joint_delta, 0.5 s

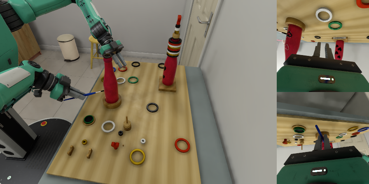R joints 100 25 -115 134 -145 74 -76, 483 -19 77, 65 24 -72, -35 94 1, 8. L joints 105 56 -118 116 57 -25 42, 635 177 120, 60 -51 -61, 65 76 -1, 16. Torso joints 550. Base. Camera 763 -465 542, -5 73 -69, 100 8 1

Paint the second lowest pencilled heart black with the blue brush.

R497478509479510501499492 B500500500
